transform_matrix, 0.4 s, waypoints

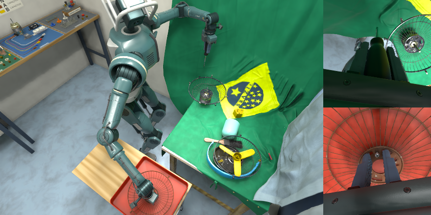R 180 -644 682, -2 0 -100, -91 42 2, 20. L 449 233 1047, 0 -1 -100, 45 -89 1, 29. Base. Camera 328 -888 1820, -11 61 -78, 99 14 -4
right matrix: -0.425 -0.905 -0.016 0.180 -0.905 0.425 0.002 -0.644 0.005 0.016 -1.000 0.682; gripper: 0.020
left matrix: 0.893 0.451 0.001 0.449 0.451 -0.893 -0.010 0.233 -0.004 0.009 -1.000 1.047; gripper: 0.029
base: 0.000 0.000 0.000

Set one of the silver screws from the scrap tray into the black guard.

right matrix: -0.425 -0.905 -0.016 0.180 -0.905 0.425 0.002 -0.644 0.005 0.015 -1.000 0.682; gripper: 0.007
left matrix: 0.893 0.451 0.001 0.448 0.451 -0.893 -0.010 0.233 -0.004 0.009 -1.000 1.047; gripper: 0.000
